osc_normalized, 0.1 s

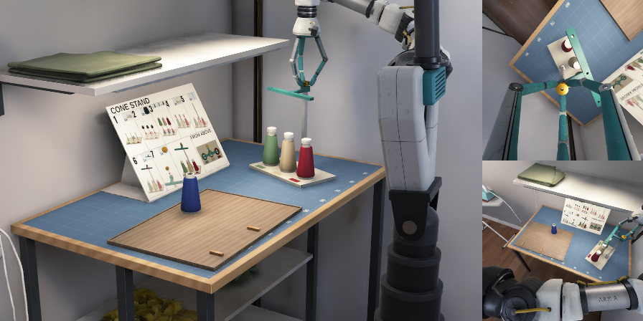R 492 -601 295, 0 0 -100, 99 12 0, 26, tips 0 -19 199, 16 8 199, -18 11 200. Camera -316 1637 772, 40 -87 -30, -91 -42 0

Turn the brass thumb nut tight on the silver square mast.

[0.000, 0.000, 0.000, 0.002, -0.001, 0.286, 0.63, 0.000, -0.028, 0.001, 0.014, 0.010, 0.000, -0.013, 0.009, 0.000]
